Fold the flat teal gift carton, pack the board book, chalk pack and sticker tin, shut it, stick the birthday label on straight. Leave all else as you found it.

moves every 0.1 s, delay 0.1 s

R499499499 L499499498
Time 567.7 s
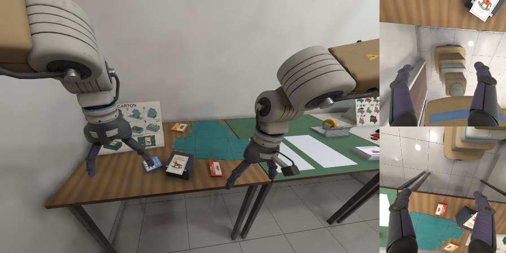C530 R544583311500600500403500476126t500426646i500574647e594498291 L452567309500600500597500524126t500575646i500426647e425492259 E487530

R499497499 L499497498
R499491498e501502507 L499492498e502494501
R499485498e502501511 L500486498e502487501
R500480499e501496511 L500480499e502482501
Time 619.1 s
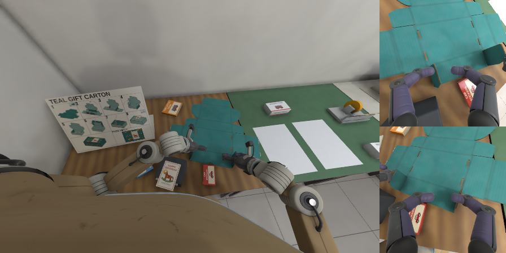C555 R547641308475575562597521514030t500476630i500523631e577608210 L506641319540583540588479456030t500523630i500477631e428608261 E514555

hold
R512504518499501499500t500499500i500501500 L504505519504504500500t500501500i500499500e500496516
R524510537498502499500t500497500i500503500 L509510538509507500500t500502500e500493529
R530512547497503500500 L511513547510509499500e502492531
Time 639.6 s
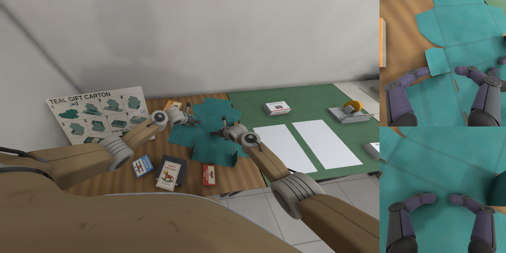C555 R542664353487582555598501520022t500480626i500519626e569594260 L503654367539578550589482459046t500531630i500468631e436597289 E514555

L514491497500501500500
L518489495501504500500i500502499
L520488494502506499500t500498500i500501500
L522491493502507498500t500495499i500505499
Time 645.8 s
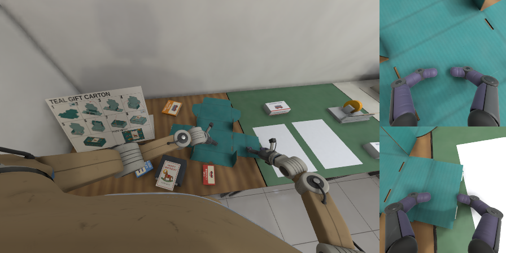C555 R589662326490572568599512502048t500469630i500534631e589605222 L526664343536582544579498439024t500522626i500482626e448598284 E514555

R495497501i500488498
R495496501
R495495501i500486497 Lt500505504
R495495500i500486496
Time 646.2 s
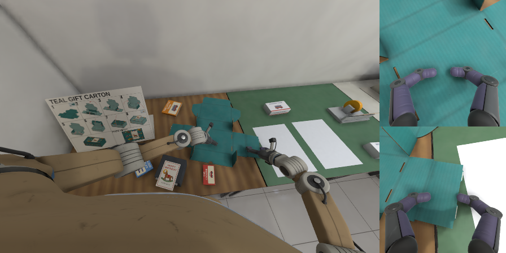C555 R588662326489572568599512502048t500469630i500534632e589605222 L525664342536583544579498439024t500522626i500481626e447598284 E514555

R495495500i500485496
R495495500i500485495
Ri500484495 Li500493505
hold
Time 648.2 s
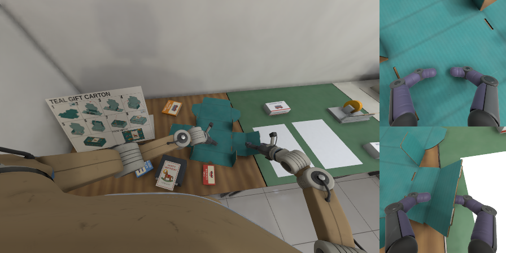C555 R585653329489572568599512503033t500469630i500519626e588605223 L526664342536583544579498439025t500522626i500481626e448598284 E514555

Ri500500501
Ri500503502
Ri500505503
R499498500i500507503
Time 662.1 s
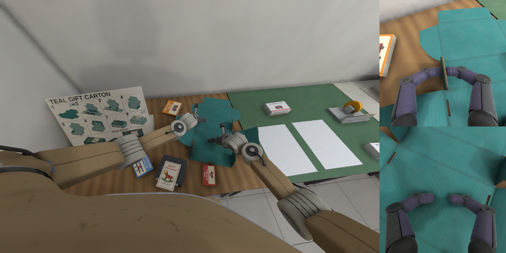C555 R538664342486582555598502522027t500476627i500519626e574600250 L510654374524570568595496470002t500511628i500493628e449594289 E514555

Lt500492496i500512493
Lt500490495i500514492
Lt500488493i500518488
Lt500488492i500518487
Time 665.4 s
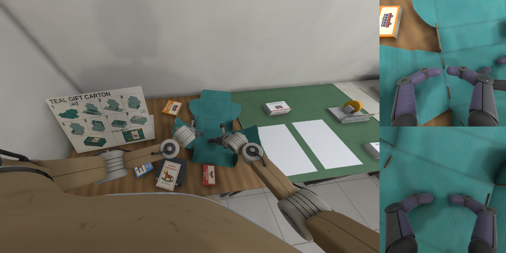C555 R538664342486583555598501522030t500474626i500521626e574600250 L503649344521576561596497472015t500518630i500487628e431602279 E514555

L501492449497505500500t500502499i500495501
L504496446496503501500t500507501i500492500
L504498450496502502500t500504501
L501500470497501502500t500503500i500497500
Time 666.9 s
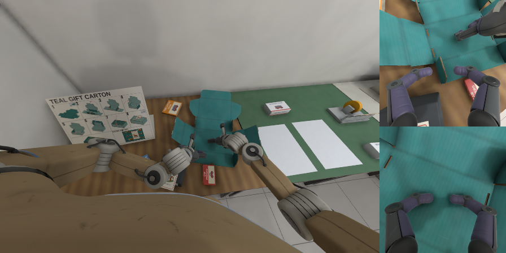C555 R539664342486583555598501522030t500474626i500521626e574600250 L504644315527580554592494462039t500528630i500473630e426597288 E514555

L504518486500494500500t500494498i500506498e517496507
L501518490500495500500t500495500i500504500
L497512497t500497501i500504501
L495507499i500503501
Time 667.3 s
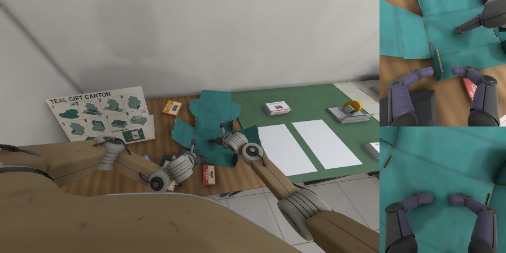C555 R538664342486583555598501522030t500474626i500521626e574600250 L504650312524580556594494467031t500523629i500476629e430597290 E514555

L496503500t500498501i500504501
L498500500t500497500i500505500
L498499500t500491499i500505500
Lt500496500i500505500
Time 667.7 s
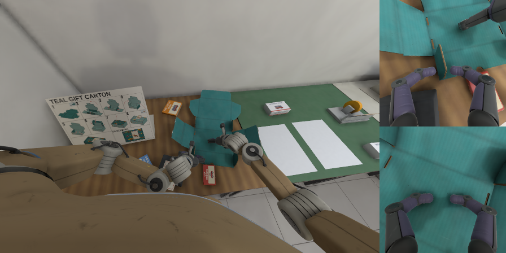C555 R539664342486583555598501522030t500474626i500521626e574600250 L503652312524580555594494468025t500521630i500480631e428598287 E514555

L498499500t500498500i500505500
L498498500t500499500i500505500
L498498500t500497500i500505500
Lt500496500i500505500
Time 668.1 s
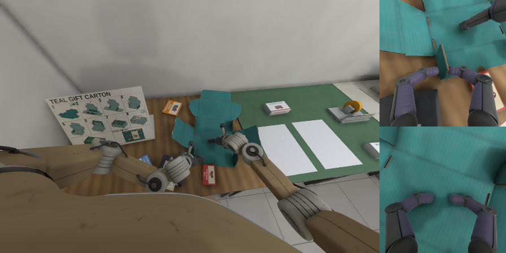C555 R539664342486583555598501522030t500474626i500521626e574600250 L502652312524580555594494468014t500516630i500486630e427598287 E514555

Lt500496500i500503500
Lt500496500i500505500
Lt500496500i500505500
Lt500496500i500505500
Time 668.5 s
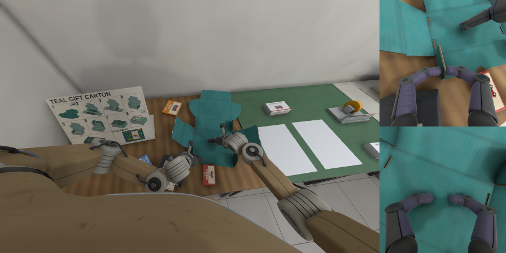C555 R539664342486583555598501522030t500474626i500521626e574600250 L502652312524580555594494468004t500511630i500491631e427598288 E514555

Lt500498498i500504497
Lt500493494i500512491
Lt500487490i500520485
Lt500486489i500521483
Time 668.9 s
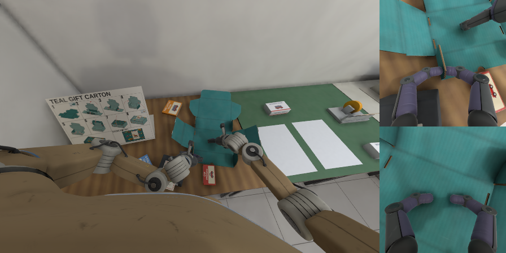C555 R539664342486583555598501522030t500474626i500521626e574600250 L502652312524580555594494468001t500510630i500493630e427598288 E514555

Lt500486490i500522484
hold
hold
L503495504499502501500
L505491510499503502500
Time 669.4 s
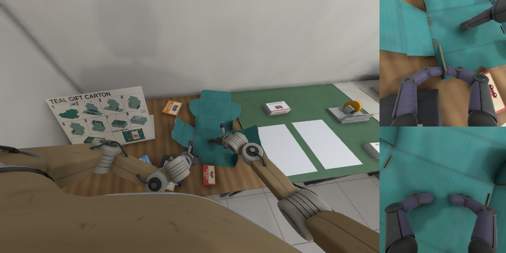C555 R539664342486583555598501522030t500474626i500521626e574600250 L502652312523580556595494468000t500509630i500493630e428598288 E514555

L505490514499503502500
L505490515499503502500
L505491516498503502500
L506492517499503502500
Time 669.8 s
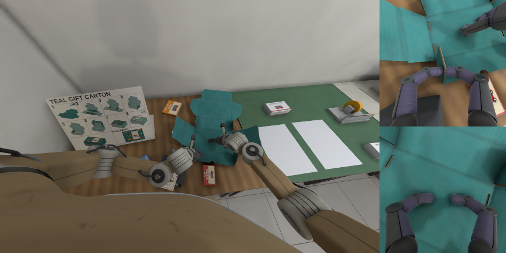C555 R539664342487583555598501522031t500475627i500522626e574600250 L503650317522582553594497465000t500509630i500493630e427600283 E514555

L506495517499504501500
L507497518499504501500
L506500517499503502500
L506502518499503502500
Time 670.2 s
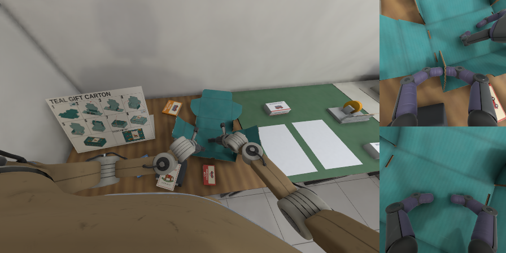C555 R539664343487582555598501521031t500475627i500522627e574600251 L505648324522584549592500460000t500509630i500493629e430604276 E514555

L506504517499503502500i500521487
L505506515499502502500
L505509515500502502500
L505511514500503502500
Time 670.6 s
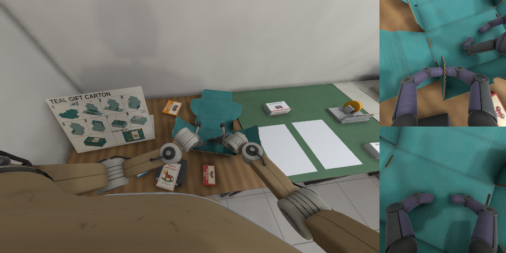C555 R539664343487582555598501522031t500475627i500522627e574600251 L507649331520586546590503457000t500509630i500494628e436604274 E514555

L503512510499503502500i500520489
L501512506
L500513502499500501500
L498513499
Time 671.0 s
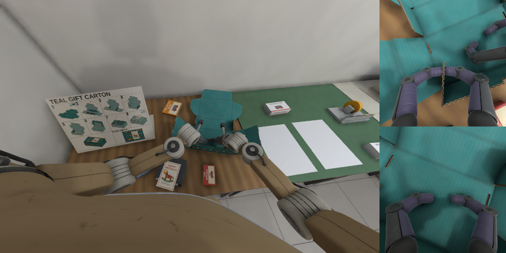C555 R539664342487582555598502522031t500475627i500522627e574600250 L508653337519587545588504453000t500509630i500494628e441604273 E514555

L497510497
Li500521486
hold
hold
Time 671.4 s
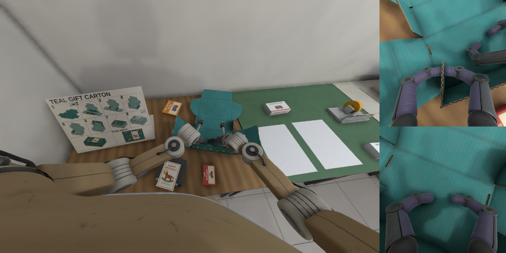C555 R539664342487582555598501522031t500475627i500522627e574600250 L508654338519587545588504453000t500509629i500494629e442604273 E514555

R507483498501500500500i500506504 L497510497
R515460499504501501500e517503490 L497511497
R522446506509507502500e520502489 L498511497
R528451510510513502500e517501492
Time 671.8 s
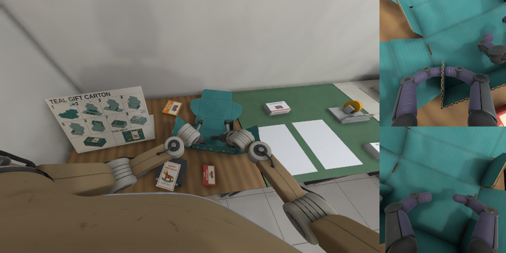C555 R543654342487580558598501520039t500472630i500527630e577601248 L508655338520587545588504453000t500508628i500493628e442604273 E514555

R532467521508518501500e511495505
R533487530505520499500t500502500i500499500
R530503531502519498500
R522514524501514498500t500505500i500495500
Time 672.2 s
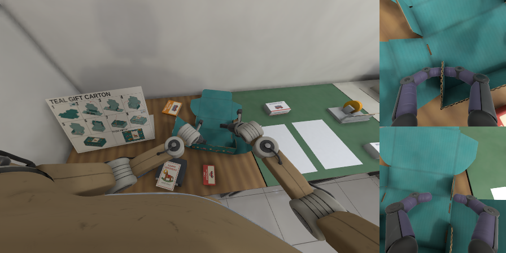C555 R556643353503574567600501495039t500472630i500528630e582599250 L508655338519587545588504453000t500508627i500493628e442604273 E514555

R513521513501508499500t500504499i500495498
R507525503t500503500i500496500
R503522498t500502501i500496501
R502515498t500504501i500496501
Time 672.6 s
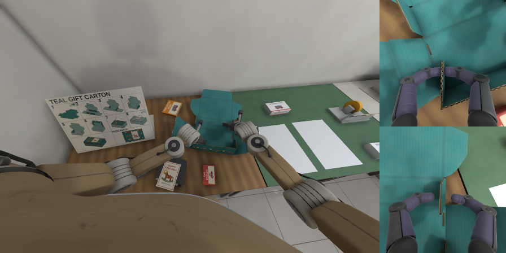C555 R562653358510574567599500485030t500476629i500523630e578596256 L508655338519587545588504453000t500508627i500493628e442604273 E514555

R501507499t500503500i500495500
Rt500508500i500495500
R501499499t500503500i500495500
Rt500502500i500495500
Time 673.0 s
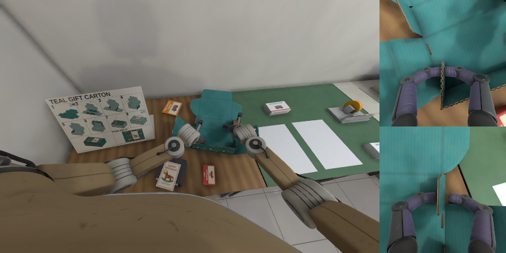C555 R562656358510574567599500485019t500482630i500518631e577596256 L508655338519587545588504453000t500508627i500493628e442604273 E514555

R501499499t500502500i500495500
R501499499t500503500i500495500
Rt500504500i500495500
R500498499t500504500i500495500
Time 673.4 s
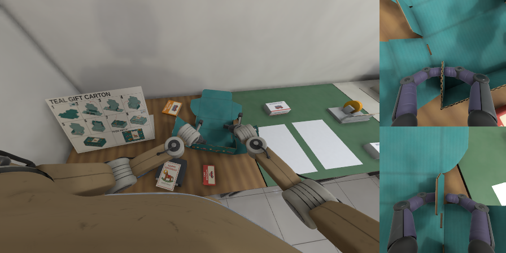C555 R563656357510574567599500485010t500485630i500512631e577596256 L508655338519587545588504453000t500508627i500493628e442604273 E514555

Rt500504500i500495500
Rt500504500i500495500
Rt500504500i500496500
Rt500500499i500499499
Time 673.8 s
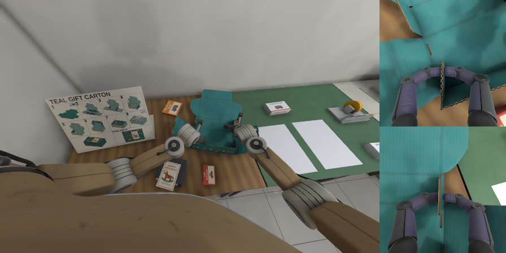C555 R563656357510574567599500485000t500490631i500507631e577596256 L508655338519587545588504453000t500508627i500493628e442604273 E514555

Rt500505496i500491494
Rt500510492i500483487
Rt500514490i500479483
Rt500513491i500479484
Ri500478484
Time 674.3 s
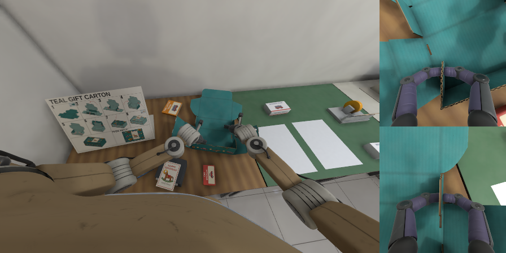C555 R563656357510574567599500485000t500491629i500506630e577596256 L508655338519587545588504453000t500508627i500493628e442604273 E514555

R498499499
R498500496502500500500
R497502492503500499500
R496503489503500499500
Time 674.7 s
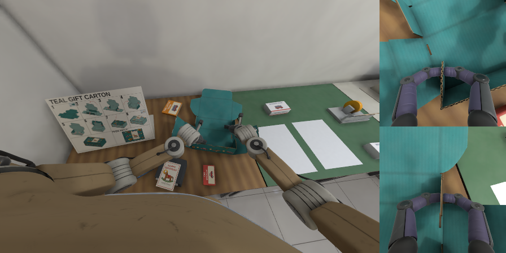C555 R563656357511573568599500484000t500491629i500506630e578597255 L508655338519587545588504453000t500508627i500493628e442604273 E514555

R496504487503500500500e506506489
R496506486504500500500e506506488
R496508486504499499500e503505489
R496510486503499499500e501505489
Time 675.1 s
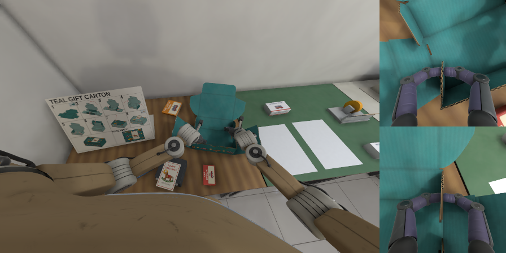C555 R563656354511568572599500484000t500492629i500506630e580599251 L508655338519587545588504453000t500508627i500493628e442604273 E514555

R496511487503500499500e500505491
R496513488503500499500e498505492
R497513490503499499500
R498514491499499500500
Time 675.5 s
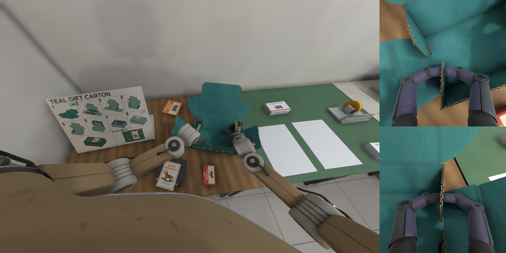C555 R562658350512563576599500484000t500492628i500506630e581601247 L508655338519587545588504453000t500508627i500493628e442604273 E514555

R499515492495500500500
R499512495
hold
hold
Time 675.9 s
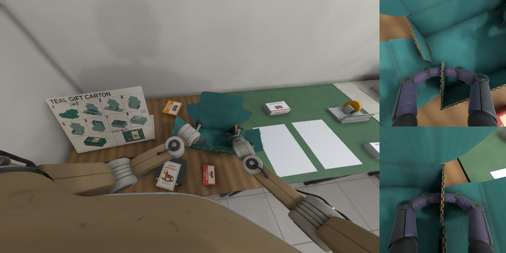C555 R562660348512565575599500484000t500492628i500506630e581601246 L508655338519587545588504453000t500508627i500493628e442604273 E514555

hold
R500508497502500499500 L492504500500501501500t500493496i500513493
R500507498503500499500 L487499504t500499500i500502500
R500506499504500499500 L485494506500501501500t500502500i500498500
